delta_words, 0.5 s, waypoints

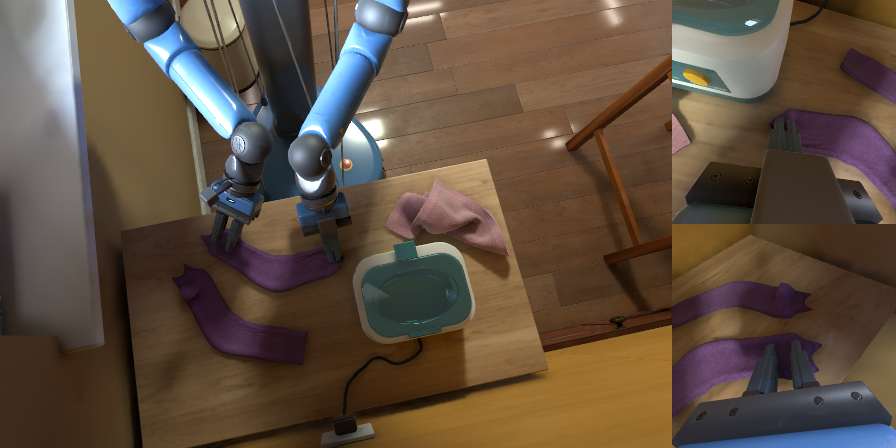R -233 949 190, -34 64 -69, -89 0 45, 22. L -10 944 162, 17 74 -65, -97 0 -26, 3. Base. Camera 1151, 0 97 23, 100 0 0

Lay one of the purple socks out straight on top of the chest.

R left 18 up 45 near 23 tipnear 1 cw 2 tipleft 1 open 10 L right 0 close 2 B500500500
